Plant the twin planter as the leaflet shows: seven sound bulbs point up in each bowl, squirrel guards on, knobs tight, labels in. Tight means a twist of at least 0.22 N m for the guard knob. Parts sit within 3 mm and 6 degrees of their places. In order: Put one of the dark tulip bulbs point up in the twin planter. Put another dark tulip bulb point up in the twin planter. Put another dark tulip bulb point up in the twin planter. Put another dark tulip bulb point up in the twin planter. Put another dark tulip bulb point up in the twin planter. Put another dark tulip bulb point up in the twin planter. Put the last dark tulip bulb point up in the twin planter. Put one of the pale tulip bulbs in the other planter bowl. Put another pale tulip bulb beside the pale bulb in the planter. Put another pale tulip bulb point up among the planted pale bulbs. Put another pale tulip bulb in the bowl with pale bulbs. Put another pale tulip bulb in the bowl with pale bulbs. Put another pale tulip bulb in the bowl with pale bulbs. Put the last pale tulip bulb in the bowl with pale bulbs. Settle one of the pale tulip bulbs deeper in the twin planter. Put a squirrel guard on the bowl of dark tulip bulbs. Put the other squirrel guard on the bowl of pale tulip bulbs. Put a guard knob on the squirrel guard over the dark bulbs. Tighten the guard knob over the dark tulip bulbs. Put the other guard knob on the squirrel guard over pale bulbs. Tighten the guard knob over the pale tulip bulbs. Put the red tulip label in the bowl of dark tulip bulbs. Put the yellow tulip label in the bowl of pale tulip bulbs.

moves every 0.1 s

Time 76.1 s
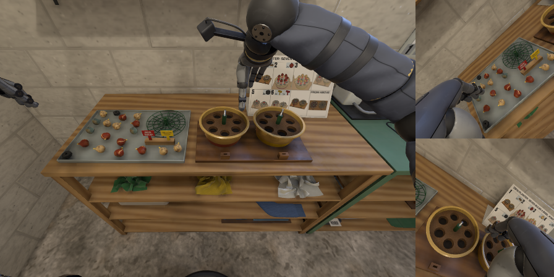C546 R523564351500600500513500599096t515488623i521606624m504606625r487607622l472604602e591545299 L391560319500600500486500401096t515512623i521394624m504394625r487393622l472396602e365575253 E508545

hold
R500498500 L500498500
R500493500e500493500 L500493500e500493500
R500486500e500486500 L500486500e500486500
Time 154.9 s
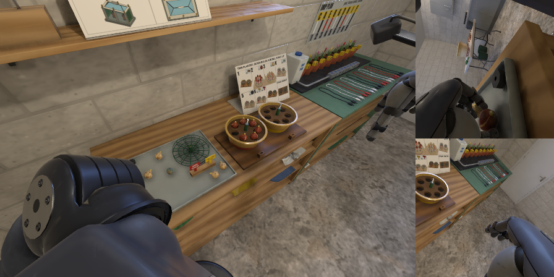C548 R591563315500600500568500573096t515488623i521606624m504606625r487607622l472604602e615544233 L426671308546580540419518556019t515476625i515428625m506457574r490460566l478461560e409610236 E543547

Lt500496499i500503499
Lt501492498i501508498m500500498r500499498l501499498
Lt501488497i501511498m500500497r500500497
Lm500500497r500500497l501500497
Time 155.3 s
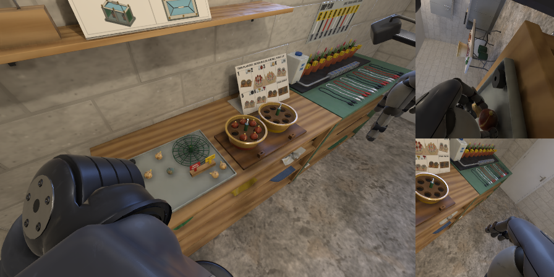C548 R591563315500600500568500573096t515488623i521606624m504606625r487607622l472604602e615544233 L426671308546580540419518556017t515475624i516429625m506457572r490460564l479460558e409610236 E543547

Lm501500497r500500497l501500498
L500498500i501511498m501500497r500500497l500500498
L500487500m500500497r500500497l500500498
L501474502499498501500m500500497r500500497l500500498
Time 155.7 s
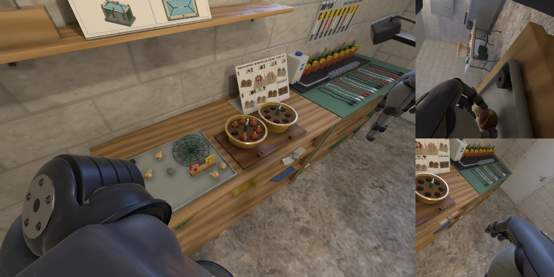C548 R591563315500600500568500573096t515488623i521606624m504606625r487607622l472604602e615544233 L426668308545580539419518556017t515475624i516429625m506457568r490460560l479460555e409610236 E543547

L504464506497494503500
L507459511495490505500m500500497r500499497l500499498
L510461518493488506500
L513464525492486506500
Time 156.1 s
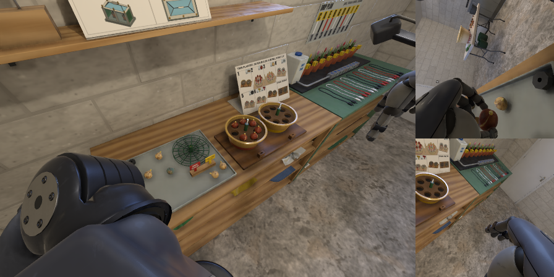C548 R591563315500600500568500573096t515488623i521606624m504606625r487607622l472604602e615544233 L429651314533586538410516542017t515475624i516429625m506457565r490459557l479460553e406605233 E543547

L514469529491485506500m500499498r499499499l500499498
L515473530491485506500e492503520
L516476530491486506500e499515526
L517478531491485506500m500499499r500498499e504522532
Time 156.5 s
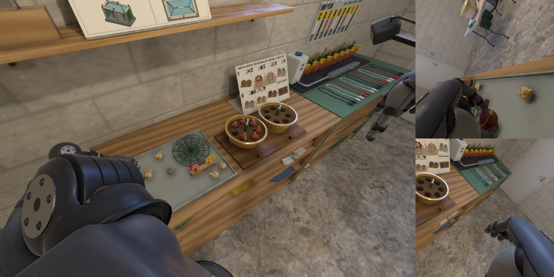C548 R591563315500600500568500573096t515488623i521606624m504606625r487607622l472604602e616544233 L435640326517594531403511520018t515475624i516429625m506456563r490458557l478459551e403607241 E543547

L517479531491484505500e499515535
L518481531491484505500e492505537
L518483531490484504500
L519484532490483503500
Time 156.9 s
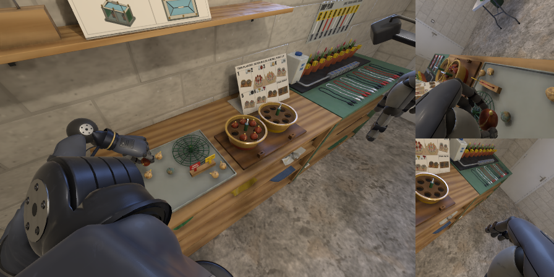C548 R591563315500600500568500573096t515488623i521606624m504606625r487607622l472604602e615544233 L442633340504598520400505495018t515475624i516429625m506455562r490457556l478459551e401610258 E543547

L520485532490483503500
L521485532490482502500
L522486532490481501500
L524487532490480501500
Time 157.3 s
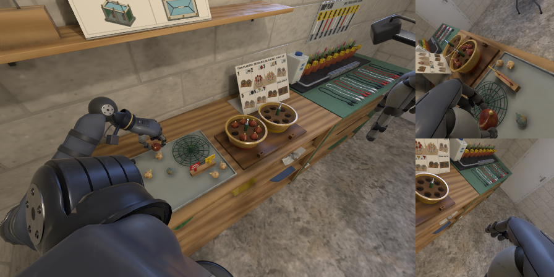C548 R591563315500600500568500573096t515488623i521606624m504606625r487607622l472604602e615544233 L451627353497600504405499468018t515475624i516429625m506455562r490457556l478459551e398608278 E543547

L525488532490479500500
L527488532490479499500
L529489532490478498500
L530490531490477497500
